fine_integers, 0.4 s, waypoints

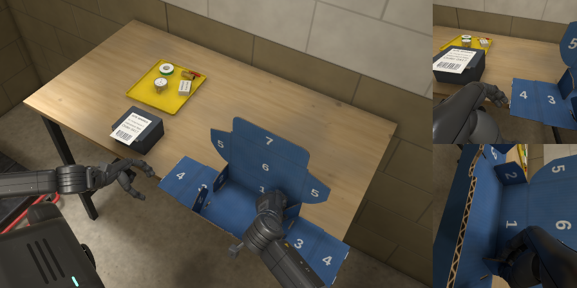R 572 -101 903, 53 -39 -75, 61 79 2, 0, tips 11 38 124, 25 49 124, 5 50 123, -10 43 56, -22 42 51. L 447 271 903, 26 -63 -74, -92 -39 2, 67, tips 15 -6 124, 23 -88 125, 6 -88 125, -10 -40 66, -22 -39 59. Base. Camera 5 -254 1870, 54 35 -77, 54 -84 0
57205,-10090,90255,7965,23024,-2770,0,1136,3802,12363,2489,4893,12434,494,5001,12326,-1007,4340,5563,-2182,4184,5077,44700,27080,90346,21737,-14218,8323,6657,1534,-612,12437,2342,-8766,12537,640,-8771,12526,-1010,-3972,6572,-2174,-3881,5920,0,0,0

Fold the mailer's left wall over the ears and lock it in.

57169,-10388,88810,7802,23295,-2929,0,2000,7258,10572,1946,3595,11801,501,3736,11588,-1020,4369,5542,-2104,4103,5135,45321,27684,87229,21827,-14133,8433,5876,1532,-928,12442,2348,-8469,12491,643,-8467,12522,-1018,-3998,6502,-2075,-3841,5776,12,-26,4
